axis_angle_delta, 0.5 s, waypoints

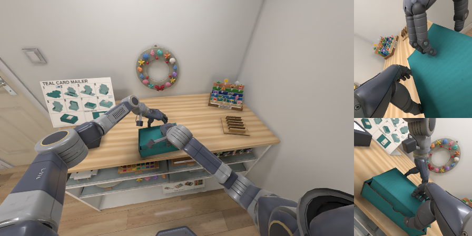R 527 -17 915, 18 4 -98, 96 22 19, 60, tips 14 12 124, 21 86 125, 4 88 125, -12 85 122, -27 86 109. L 671 25 880, 19 2 -98, -13 99 0, 84, tips 15 2 124, 23 -97 126, 4 -96 125, -12 -97 121, -28 -95 107. Base. Camera 117 -13 1429, 73 -11 -67, -15 -99 0

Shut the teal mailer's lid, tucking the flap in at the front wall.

right position: -0.8 -0.1 -1.2; rotation: -0.24 0.97 0.00 15.9; thumb: 0.1 -0.3 0.0; index: 0.0 -0.2 0.1; middle: 0.0 -0.5 0.0; ring: 0.0 0.0 0.0; little: 0.0 0.0 0.0
left position: -0.1 0.0 -0.1; rotation: 0.58 -0.70 -0.41 0.1; gripper: 8.4; thumb: 0.0 0.1 0.0; index: 0.0 0.1 0.0; middle: 0.0 0.1 -0.1; ring: 0.0 0.0 0.0; little: 0.0 -0.2 0.0
base: 0.0 0.0 0.0
